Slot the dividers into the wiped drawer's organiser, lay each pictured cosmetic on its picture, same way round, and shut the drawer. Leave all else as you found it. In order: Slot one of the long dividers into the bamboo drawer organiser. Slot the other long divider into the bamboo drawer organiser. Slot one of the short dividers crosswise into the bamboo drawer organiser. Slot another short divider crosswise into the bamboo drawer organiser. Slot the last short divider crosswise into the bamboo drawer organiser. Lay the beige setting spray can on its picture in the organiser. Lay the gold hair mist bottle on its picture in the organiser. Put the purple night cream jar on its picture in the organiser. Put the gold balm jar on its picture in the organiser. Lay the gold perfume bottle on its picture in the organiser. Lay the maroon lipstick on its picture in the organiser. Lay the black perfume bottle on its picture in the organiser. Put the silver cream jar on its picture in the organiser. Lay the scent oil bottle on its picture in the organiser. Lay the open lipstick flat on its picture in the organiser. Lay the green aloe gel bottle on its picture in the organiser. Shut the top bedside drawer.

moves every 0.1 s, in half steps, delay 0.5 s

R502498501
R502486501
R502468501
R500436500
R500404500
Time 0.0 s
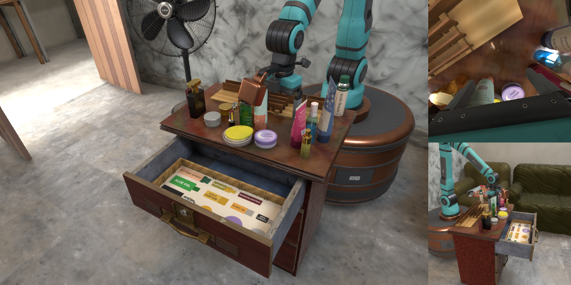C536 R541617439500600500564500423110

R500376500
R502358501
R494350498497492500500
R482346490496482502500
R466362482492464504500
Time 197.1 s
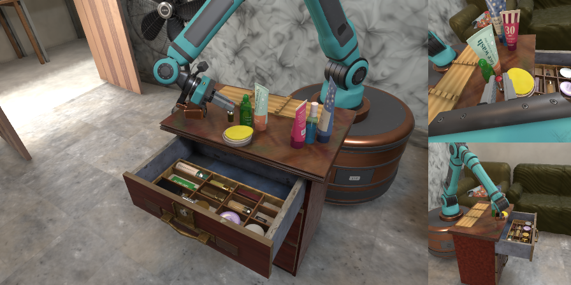C536 R504610441585551485482500402016

R546582358518526547500
R543602371518524542500
R541618384519522540500
R535632401519518537500
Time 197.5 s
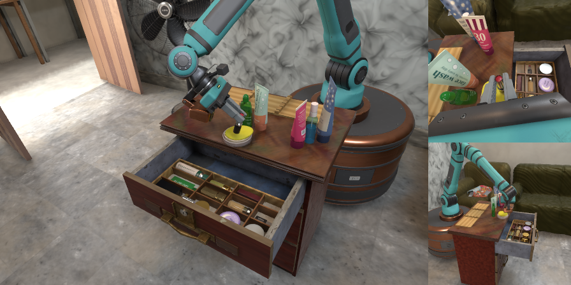C536 R511609416566572478468501405016

R532636417518516533500
R525626435516512528500
R519610451511510522500
R513582468508506516500
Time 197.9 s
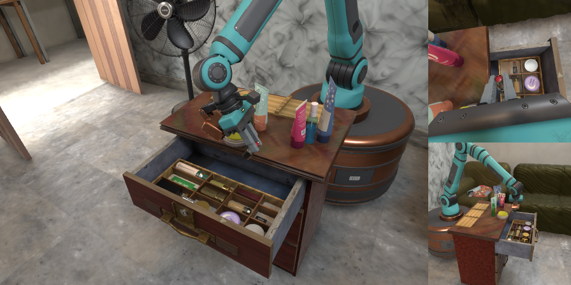C536 R519620393544587479455501411016

R509556480505504511500
R505530489
hold
hold
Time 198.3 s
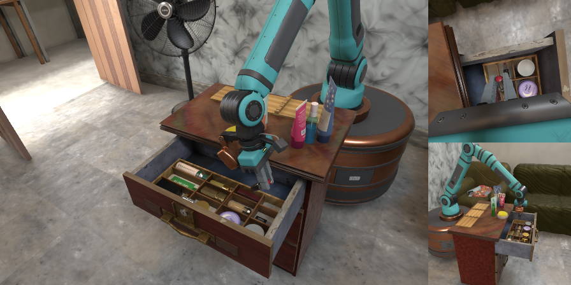C536 R524641379525596485447501415016

hold
hold
hold
hold
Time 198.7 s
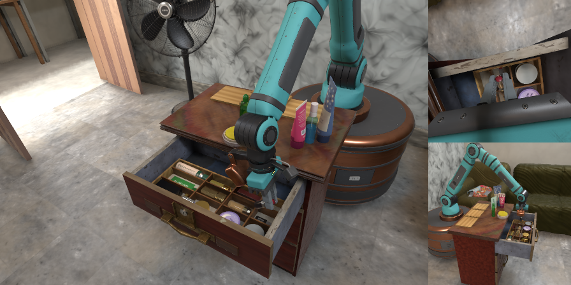C536 R525652374517598488444500417016

R498496504
hold
hold
hold
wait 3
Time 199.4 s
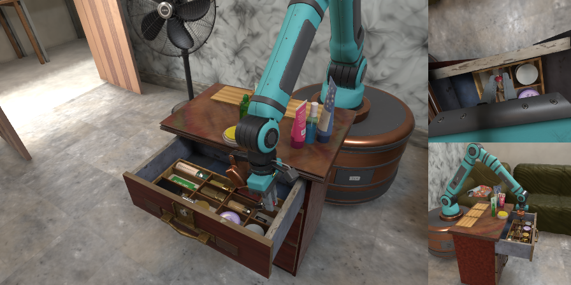C536 R525653374517598488444500417016

hold
R501512502
R501526502
R501544502
R501552502
R501550502
R501546502
R504538499
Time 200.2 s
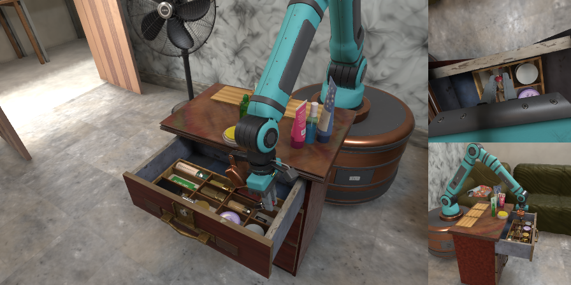C536 R525653374517598488444500417016

R503532501
R503520501
hold
hold
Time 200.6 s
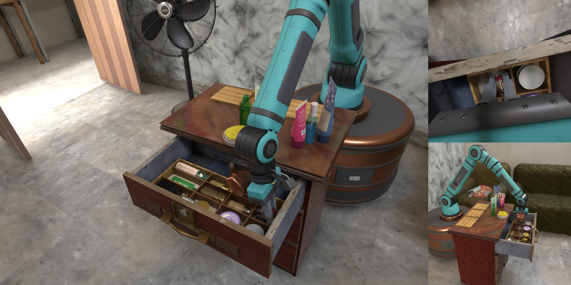C536 R526661374517598488444500417016

hold
R498498501500500500510
R498498501500500500505
R499494503
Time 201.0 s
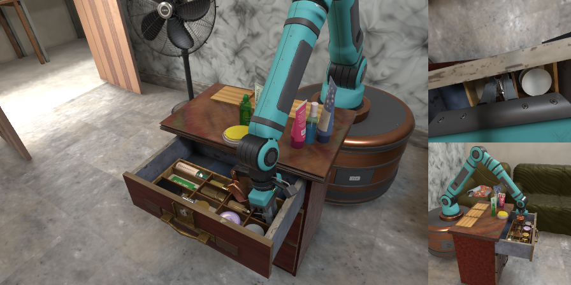C536 R526667374517598488444500417016

R496482505
R494468506
R490460507
R490462507
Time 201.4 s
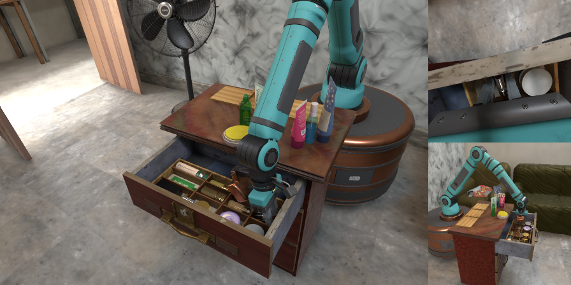C536 R526667374517598488444500417025

R493472504
hold
hold
hold
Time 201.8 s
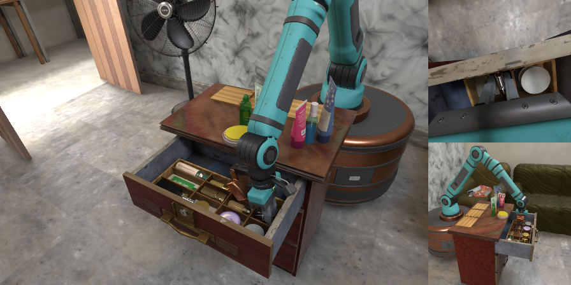C536 R525665374517598488444500417021

hold
R499498503500500500496
hold
R499498503500500500496
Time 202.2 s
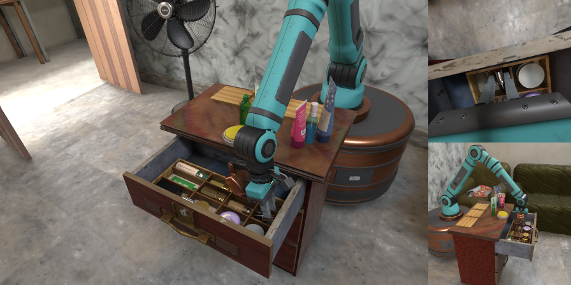C536 R525661375517598488444500417021

hold
R500496500500500500497
hold
hold
hold
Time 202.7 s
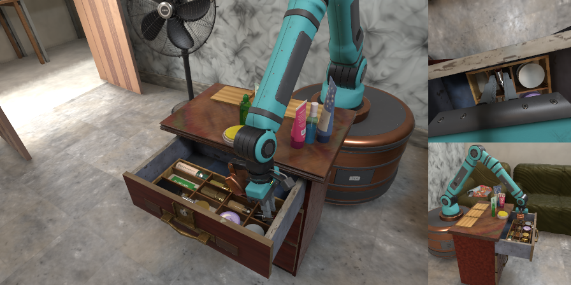C536 R524661375517598488444500417013

R501500502
R501504502
R501508502500500500503
R501512502500500500503
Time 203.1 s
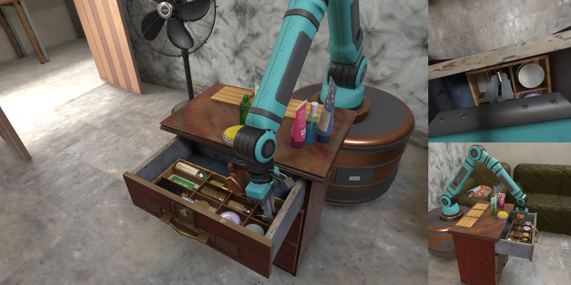C536 R524661375517598489444500417009

R501512502500500500497
R501512502
R503512501
R503512501
R502514499
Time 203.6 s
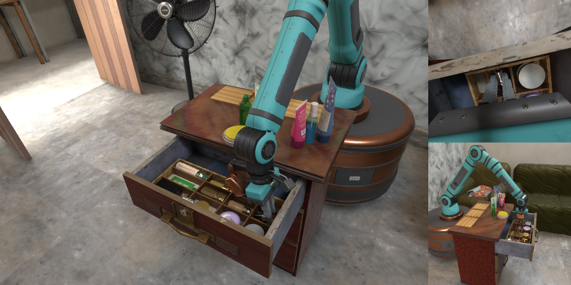C536 R525662375517598489444500417012

R500516500
R500516500500500500503
R501516502500500500503
R501512502500500500497
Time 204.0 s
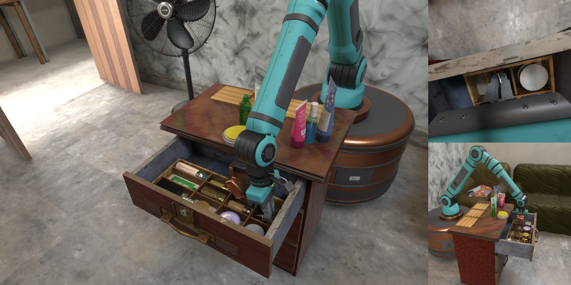C536 R525664375517598489444500417008

R501506502
hold
hold
hold
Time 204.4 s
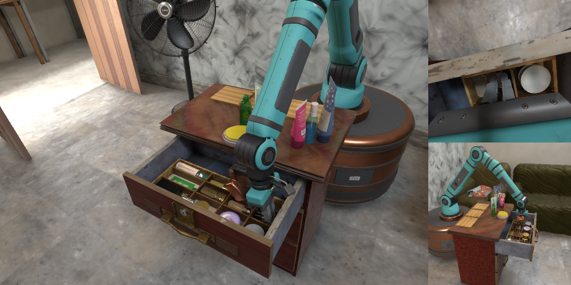C536 R525666375518598489444500417011

hold
hold
R500486500
R500474500
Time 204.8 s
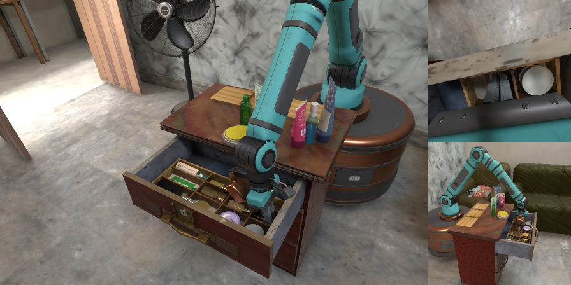C536 R525668375518598489444501417006

R500458500
R501450502
R501454502
R501464502
R499478503
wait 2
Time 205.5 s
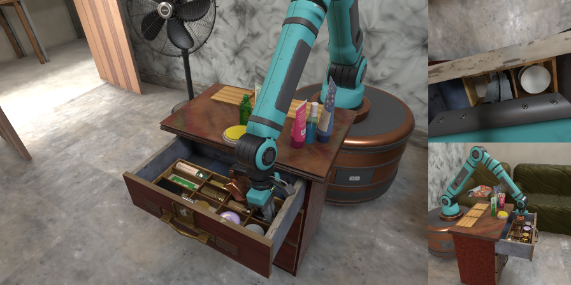C536 R525665374518598489444500417006

hold
R500496500
hold
hold
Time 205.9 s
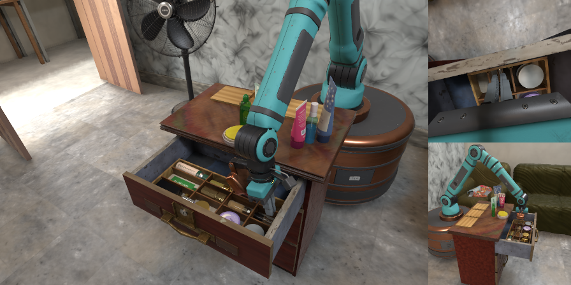C536 R525659374517598489444500417006

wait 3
R501482512499502498500
R500464522498504497500
R498432540496508493500
R497404556494512492500
R493378571490518490500
R494364581489520488500
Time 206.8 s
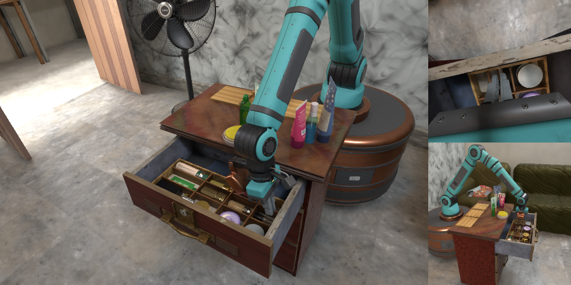C536 R525659374518598489444500417006

R492358589486522485500
R493356593486522483503
R493360596484524482500
R491362600484526482500
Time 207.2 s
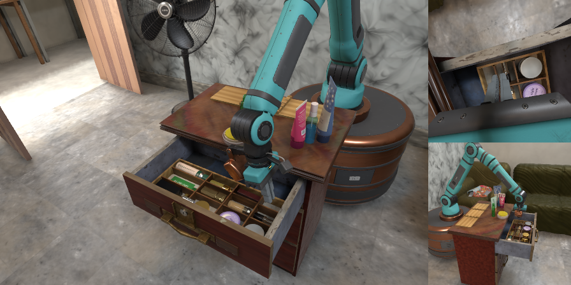C536 R525649380520597486441501420006

R493368605480528483500
R490370609478530482506
R490376614475534480500
R488382619471536479505
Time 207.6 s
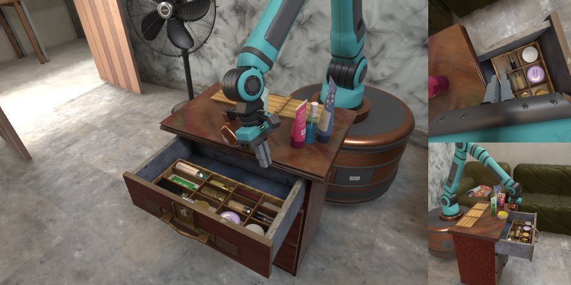C536 R524630392524594477433500426007

R489394626465540480500
R487404633463542480506
R484420639457546482500
R482442641454548484504
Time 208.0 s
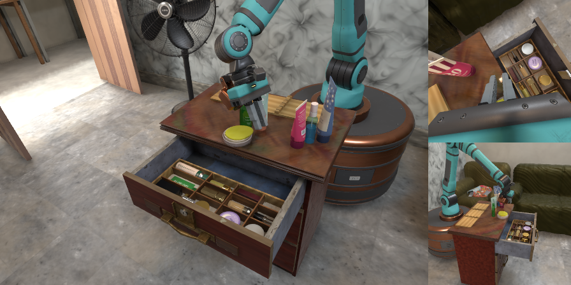C536 R522607410529588462421500439014

R480482637454552487500
R481520627457552489500
R481552605466548495500
R486566581474540497500
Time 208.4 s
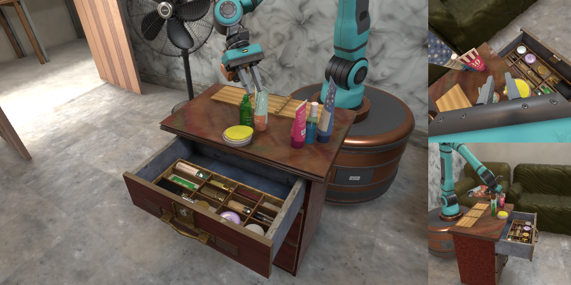C536 R520590430528575440409500458025

R491558553484530500500
R496544534490520499500
R497526518
hold
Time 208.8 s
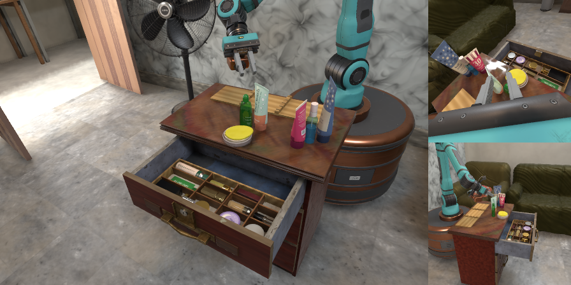C536 R516587451513556418401500484029

hold
hold
hold
hold
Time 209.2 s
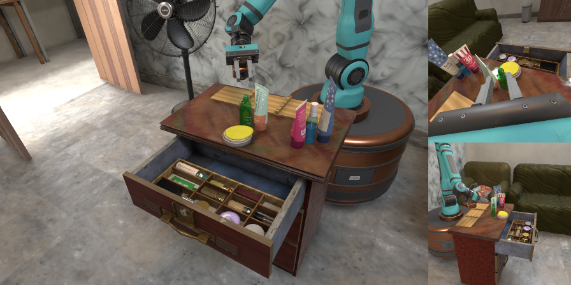C536 R515596460499547412400500501029

hold
R504496498
hold
hold
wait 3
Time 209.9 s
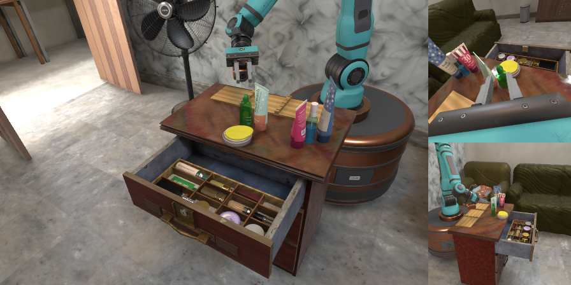C536 R514597461499547412400500502029

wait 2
R502506490
R502512476500498500500
R501524456500496500500
R499532442
R500534440500496502500
R500530444
R502522456
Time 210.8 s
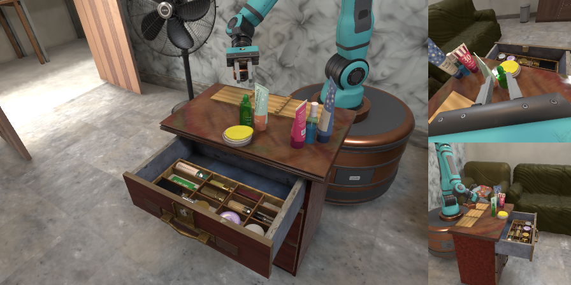C536 R515597460499547412400500502029

R504514468
R502508482
hold
hold
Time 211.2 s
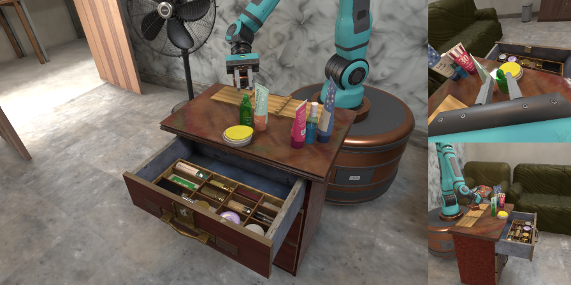C536 R514602452500547412400500500029

R502498500500500500495
hold
R502498500500500500495
hold
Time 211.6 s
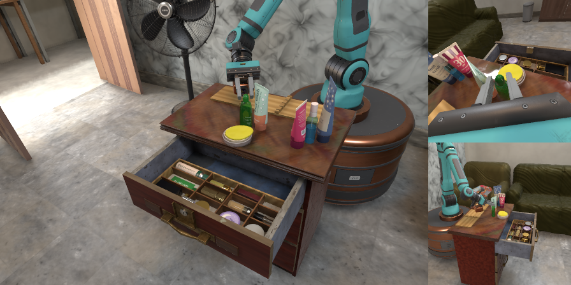C536 R514605447501547412400499499029

R502498500500500500495
hold
hold
hold
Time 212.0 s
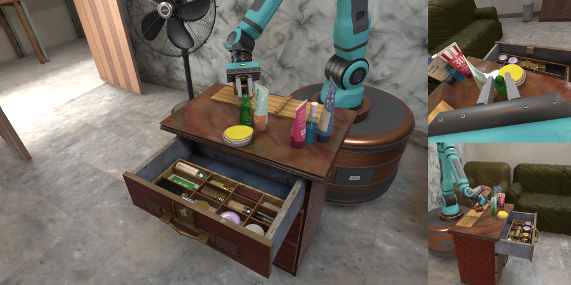C536 R514606446500547412400499499024

R500480500500498500500
R496464496502496500500
R474466488514484498500
R448482475528470498500
R417500459542456499500
R400508448548448502500
R392508437553444507500
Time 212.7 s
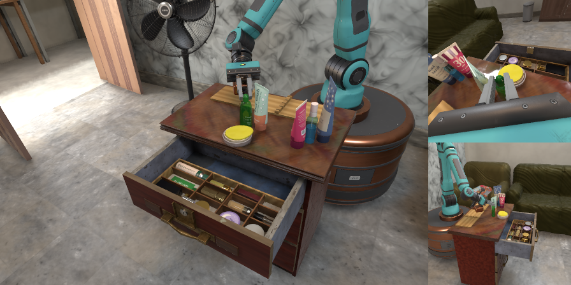C536 R514605446501547412400500499019

R389508427555444512500
R386506418555444518500
R385508415553444523500
R388522419551442528500
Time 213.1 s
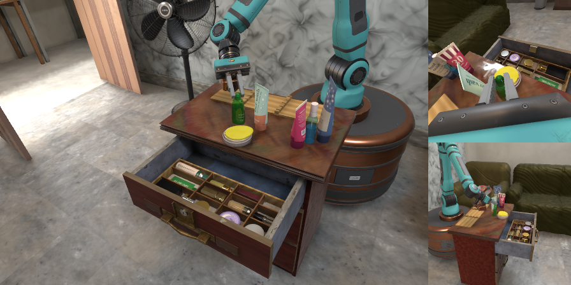C536 R508602443512557419401501486019

R395544425550442530500
R410582440547444531500
R426618452544446532500
R446646470538450532500
